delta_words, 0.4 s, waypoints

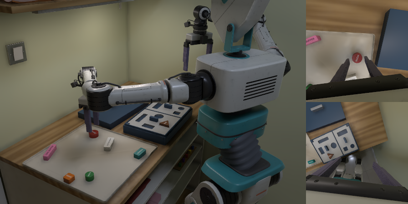R 228 429 1347, 0 100 0, 86 0 52, 128. L -268 665 1140, 0 100 0, 29 0 96, 60. Base. Camera 1523, 1 42 91, 100 -2 0

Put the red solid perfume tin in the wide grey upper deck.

R right 0 L right 1 down 32 near 1 ccw 1 B500500500
